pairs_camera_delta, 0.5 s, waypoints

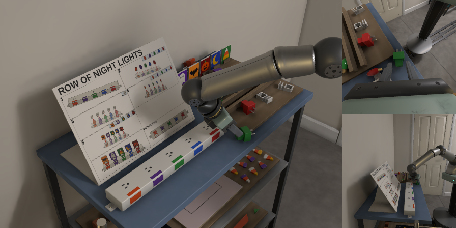R 202 46 1245, 61 48 63, 34 57 -75, 38. Base. Camera 1703, 0 -80 -61

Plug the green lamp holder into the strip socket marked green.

position x=+8 y=+22 z=+20 rotation rx=-0.8 ry=-1.1 rz=+1.5
